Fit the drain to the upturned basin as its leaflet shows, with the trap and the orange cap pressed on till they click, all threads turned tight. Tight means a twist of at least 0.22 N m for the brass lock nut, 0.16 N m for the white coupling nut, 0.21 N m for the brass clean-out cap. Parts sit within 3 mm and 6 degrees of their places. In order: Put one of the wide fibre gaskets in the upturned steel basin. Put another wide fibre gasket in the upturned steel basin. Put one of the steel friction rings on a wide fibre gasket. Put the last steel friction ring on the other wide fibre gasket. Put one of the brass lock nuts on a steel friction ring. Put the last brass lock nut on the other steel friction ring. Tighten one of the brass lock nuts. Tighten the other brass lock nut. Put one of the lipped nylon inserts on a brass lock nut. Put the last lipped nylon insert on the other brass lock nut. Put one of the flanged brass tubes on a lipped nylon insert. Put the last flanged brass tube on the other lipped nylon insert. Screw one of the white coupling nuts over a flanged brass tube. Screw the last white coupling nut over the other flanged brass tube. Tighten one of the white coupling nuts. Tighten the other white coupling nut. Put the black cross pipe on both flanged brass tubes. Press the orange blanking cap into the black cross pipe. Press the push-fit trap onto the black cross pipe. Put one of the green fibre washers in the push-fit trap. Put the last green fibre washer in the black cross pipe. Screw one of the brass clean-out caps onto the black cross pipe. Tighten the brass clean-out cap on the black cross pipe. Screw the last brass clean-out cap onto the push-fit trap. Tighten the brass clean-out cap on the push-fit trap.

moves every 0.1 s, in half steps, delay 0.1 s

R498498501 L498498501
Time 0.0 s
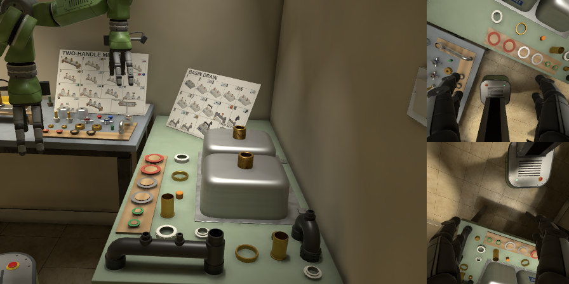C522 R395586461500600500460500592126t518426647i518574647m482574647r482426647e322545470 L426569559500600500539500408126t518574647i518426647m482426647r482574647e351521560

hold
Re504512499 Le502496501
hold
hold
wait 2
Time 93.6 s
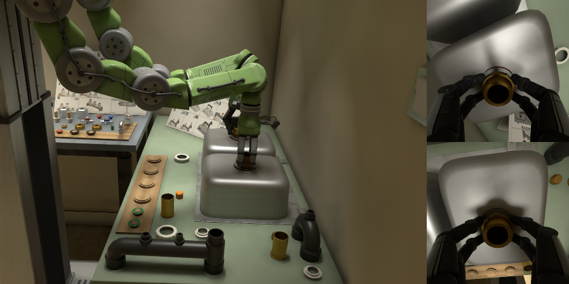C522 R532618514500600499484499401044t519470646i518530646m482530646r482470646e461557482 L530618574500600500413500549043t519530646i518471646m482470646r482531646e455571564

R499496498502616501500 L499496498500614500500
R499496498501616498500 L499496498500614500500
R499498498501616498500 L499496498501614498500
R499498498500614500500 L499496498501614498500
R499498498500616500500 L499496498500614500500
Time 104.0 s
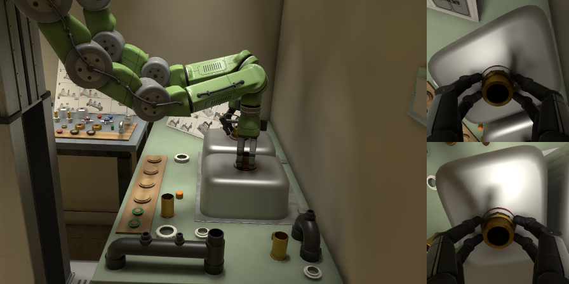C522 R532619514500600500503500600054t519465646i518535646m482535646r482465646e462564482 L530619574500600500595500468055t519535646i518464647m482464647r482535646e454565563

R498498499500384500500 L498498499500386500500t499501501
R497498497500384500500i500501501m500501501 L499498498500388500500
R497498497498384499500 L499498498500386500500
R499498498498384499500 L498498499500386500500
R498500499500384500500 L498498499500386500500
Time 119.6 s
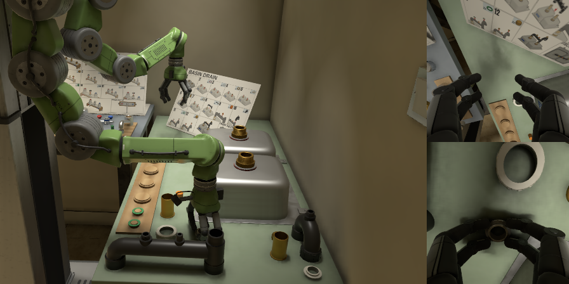C522 R501655466501600500460500592024t519480632i518520631m482518632r482480631e425583460 L465609633500600500595500469058t518537646i518463646m482463646r482537646e420565573

Rm500491495
hold
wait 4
R497486497
R498466499
R501432502
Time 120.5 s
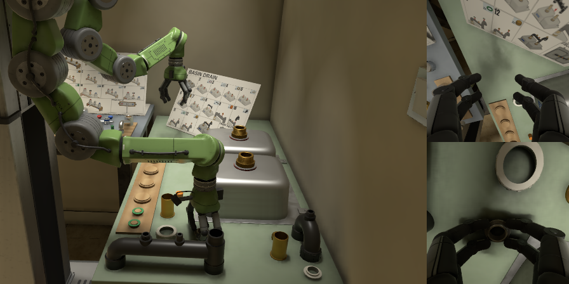C522 R501654466500600500460500592024t519480631i518520631m482517632r482480631e424583460 L465609633500600500595500469058t518537646i518463646m482463646r482537646e420565573

R504404507
R513390521
R522386538
R536396559
R548412575
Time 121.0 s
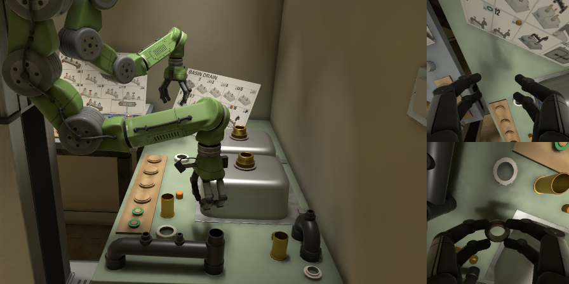C522 R504629471501600500460500592024t519480631i518520631m482517632r482480631e428578461 L464609633500600500595500469058t518537646i518463646m482463646r482537646e420565573

R558432591
R562450598
R563458603
R563462603500502500500
R559470595
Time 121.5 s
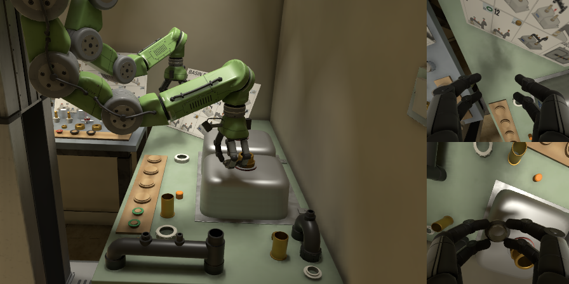C522 R520612496500600499460501592024t519480631i518520631m482517632r482480631e450568472 L465609633500600500595500469058t518537646i518463646m482463646r482537646e420565573

R550482582
R534498554
R519510527
R506512508
hold
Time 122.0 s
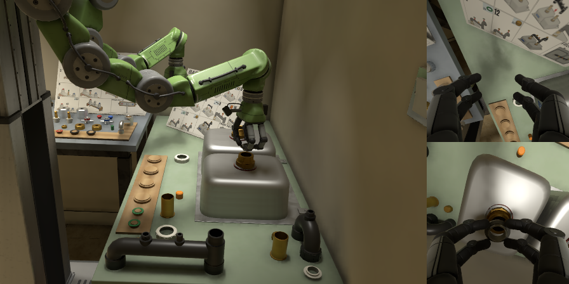C522 R532609514499600499461501592024t519480631i518520631m482517632r482480631e464559483 L465609633500600500595500469058t518537646i518463646m482463646r482537646e420565573

hold
R499498498
hold
hold
hold
R495506496
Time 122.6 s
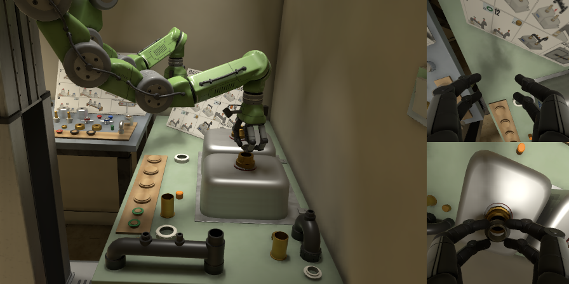C522 R533610515500600499461501592024t519480631i518520631m482517632r482480631e463559483 L465609633500600500595500469058t518537646i518463646m482463646r482537646e420565573

R492512498
R492516498
R496514499
R499512498
R499510498
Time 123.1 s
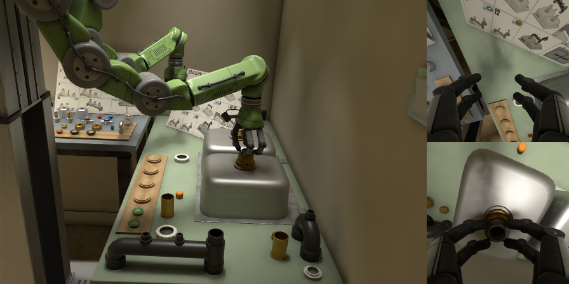C522 R532613515500600499461501592024t519480631i518520631m482517632r482480631e462561482 L465609633500600500595500469058t518537646i518463646m482463646r482537646e420565573

hold
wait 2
Rt500505497i500494497m500493496r500506497
Rt500500499i500499499m500500498r500501499
Rt500494500i500505500m500507499r500495500
Rt500492501i500507500m500510499r500493500
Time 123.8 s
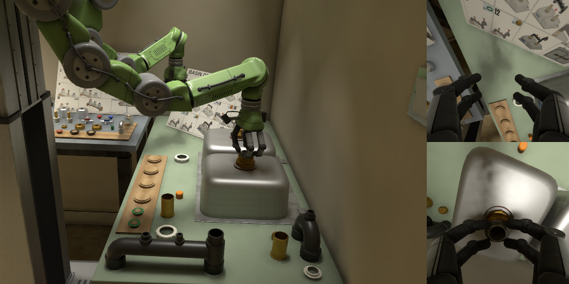C522 R532614514500600499461501592024t519480631i518520631m482517632r482480630e462561482 L465609633500600500595500469058t518537646i518463646m482463646r482537646e420565573

Rt500492500i500508501m500511500r500493501
Rt500496499i500505500m500506500r500496500
Rt500499499i500502500
hold
hold
hold
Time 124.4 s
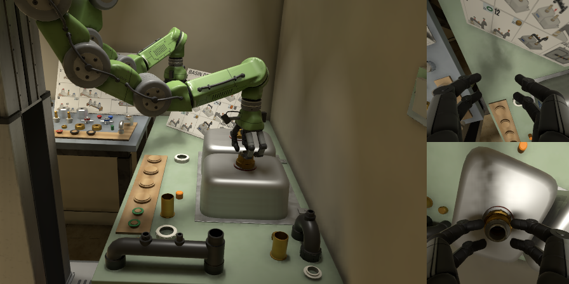C522 R532614515500600499461501592039t519472631i518528631m482528631r482473631e462561482 L465609633500600500595500469058t518537646i518463646m482463646r482537646e420565573

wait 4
R496484499500492500500r500499500
R495470494500484500500
R492470477502478499500
R487480454502474501500
R478500422500470500500
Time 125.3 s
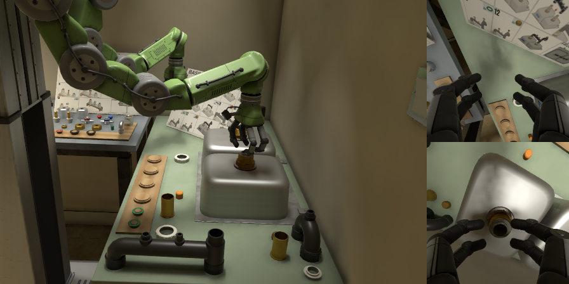C522 R531609511500600500449500586039t519472631i518528631m482528631r482472631e461561481 L465609633500600500595500469058t518537646i518463646m482463646r482537646e420565573

R471518395500470500500
R465530381498470501500
R465534381498470501500
R467534388500468500500
R472532400500470500500
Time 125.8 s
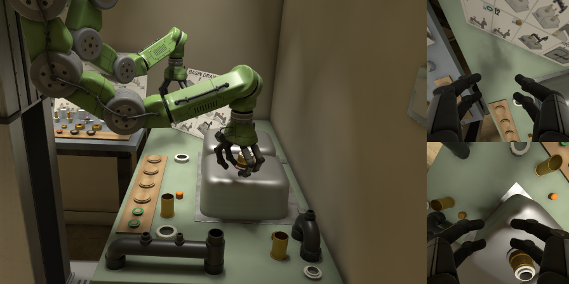C522 R522616483500600500427500568039t519472631i518528631m482528631r482472631e450568468 L464609633500600500595500469058t518537646i518463646m482463646r482537646e420565573

R478522427498476499500
R487514454498482501500
R494506479498490501500
hold
R498500499
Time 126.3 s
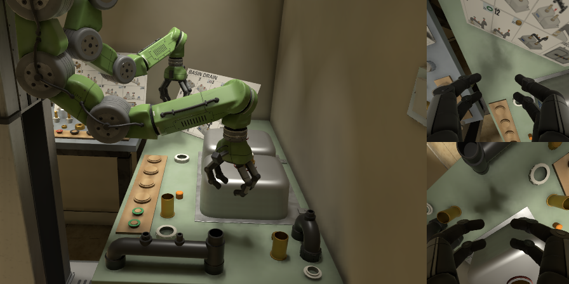C522 R518620469500600500416500554039t519472631i518528631m482528631r482472631e443572462 L465609633500600500595500469058t518537646i518463646m482463646r482537646e420565573

hold
B501500500
B507501500
B518503500
B531505500
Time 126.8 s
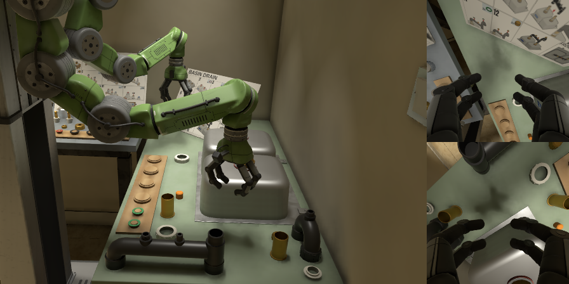C522 R520620469500600500416500555039t519472631i518528631m482528631r482472631e444572462 L466609633501600500595499469058t518537646i518463646m482463646r482537646e421565573

R508504500 B540507500
B546508500
B548508500
B545507500
B537506500
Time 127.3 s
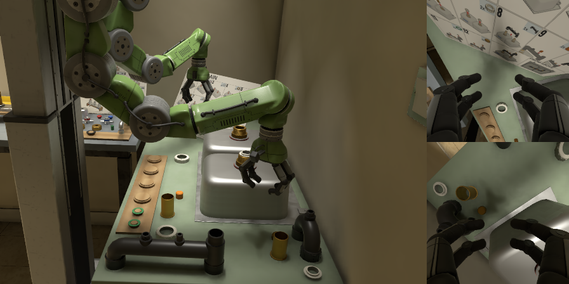C522 R544621474500600500416500555039t519472631i518528631m482528631r482472631e466572466 L490609638500600500595500469058t518537646i518463646m482463646r482537646e443565577

B527504500
B516502500
hold
hold
hold
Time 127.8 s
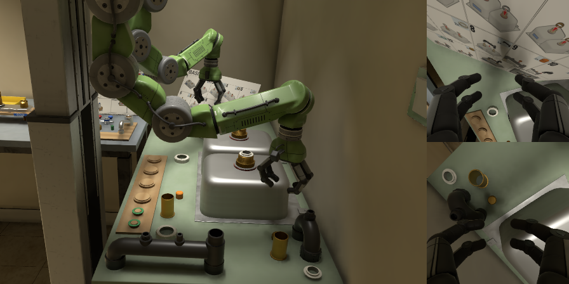C522 R554620476500600500416500555039t519472631i518528631m482528631r482472631e478572468 L500609640500600500595500469058t518537646i518463646m482463646r482537646e455565579

hold
hold
hold
hold
hold
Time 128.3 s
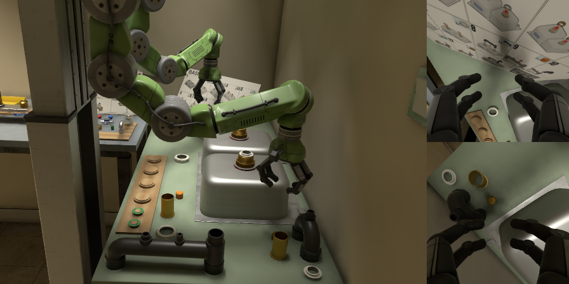C522 R554620476500600500416500555039t519472631i518528631m482528631r482472631e478572468 L500609640500600500595500469058t518537646i518463646m482463646r482537646e455565579

hold
R502496486500492500500
R510498467500484500500
R522502442500478500500
R529510419500472500500
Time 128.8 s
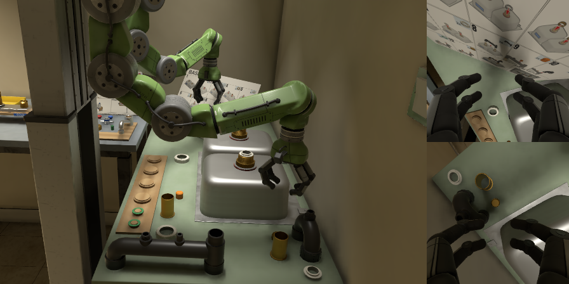C522 R555620471500600500412500548039t519472631i518528631m482528631r482472631e479571467 L500609640500600500595500469058t518537646i518463646m482463646r482537646e455565579

R534522402501470498500
R536536396501470498500
R535552398500470500500
R533564404498470499500
R528570421499470498500
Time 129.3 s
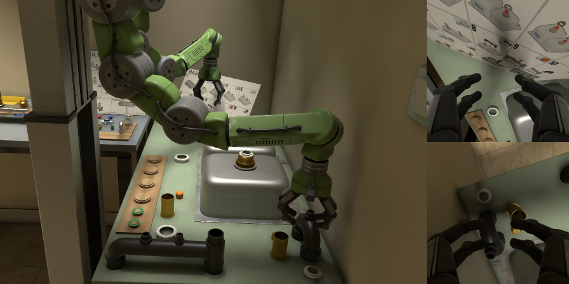C522 R565630444499600501402499521039t519472631i518528631m482528631r482472631e488568458 L500609640500600500595500469058t518537646i518463646m482463646r482537646e455565579

R521568437499470496500
R512554462499474498500
R505536483499482498500
R502516494499490498500
R498504499
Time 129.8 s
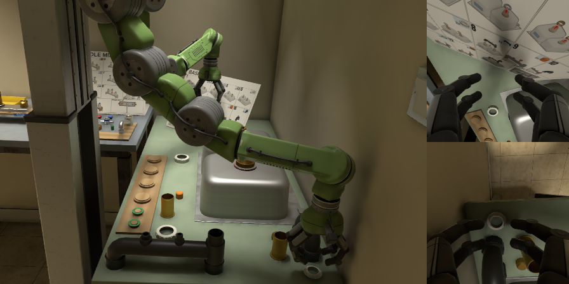C522 R569645432499600501400499499039t519472631i518528631m482528631r482472631e496566452 L500609640500600500595500469058t518537646i518463646m482463646r482537646e455565579

hold
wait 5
R498498501
hold
hold
hold
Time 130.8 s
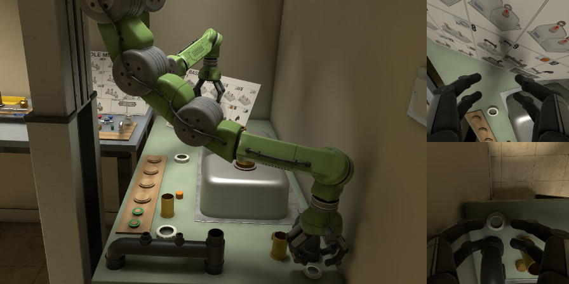C522 R569645433500600500400500498039t519472631i518528631m482528631r482472631e496567452 L500609640500600500595500469058t518537646i518463646m482463646r482537646e455565579

R501508498
R502520499
R502534499
R500542500
R498532499
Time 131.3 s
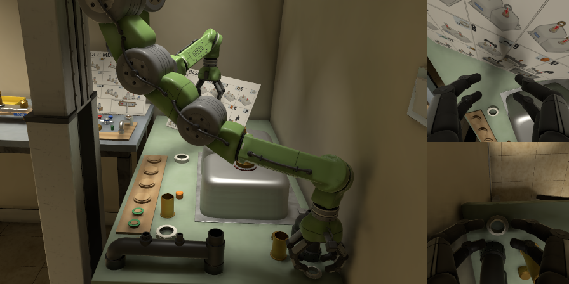C522 R570651432500600500400500498039t519472631i518528631m482528631r482472631e498566451 L500609640500600500595500469058t518537646i518463646m482463646r482537646e455565579

R498520499
hold
hold
R498498501
hold
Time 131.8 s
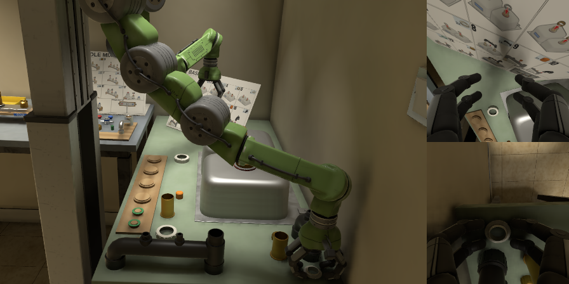C522 R570655432500600500400500498039t519472631i518528631m482528631r482472631e500565451 L500609640500600500595500469058t518537646i518463646m482463646r482537646e455565579

hold
Rt500503500i500497500m500497500r500503500
Rt500505500i500495500m500495500r500505500
Ri500495500m500495500
Rt500503500i500495500m500495500r500505500
Rt500502500i500495500m500495500r500505500
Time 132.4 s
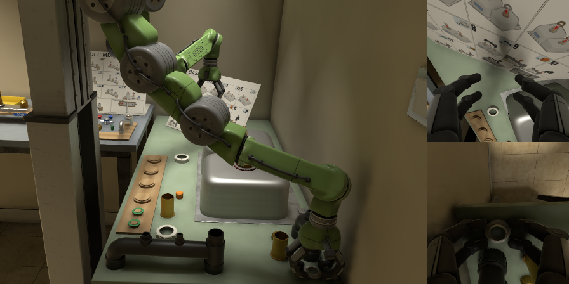C522 R570655432500600500400500498030t519477631i518523631m482523631r482476631e499565451 L500609640500600500595500469058t518537646i518463646m482463646r482537646e455565579

Ri500495500m500495500r500505500
Rt500503500i500495500m500495500r500505500
Rt500503500i500495500m500495500r500505500
Rt500504500i500495500m500495500r500499500
Rt500504500i500494500m500500499
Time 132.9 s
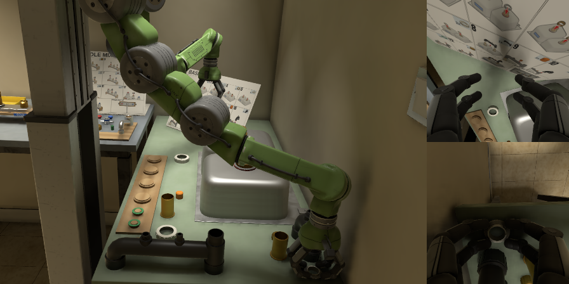C522 R570655432500600500400500498022t519480631i518518631m482517631r482481631e499565451 L500609640500600500595500469058t518537646i518463646m482463646r482537646e455565579

Rt500500499i500494499m500501499
R498500499i500493499
hold
Ri500493499
Ri500493499
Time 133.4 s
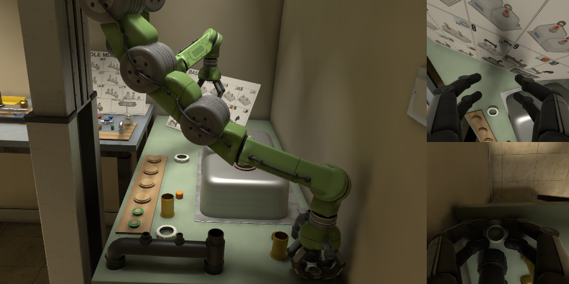C522 R570655432500600500400500498020t519479631i518515632m482518630r482478631e499565451 L500609640500600500595500469058t518537646i518463646m482463646r482537646e455565579

hold
Ri500493498r500501499
Ri500492498
hold
Rr500501499
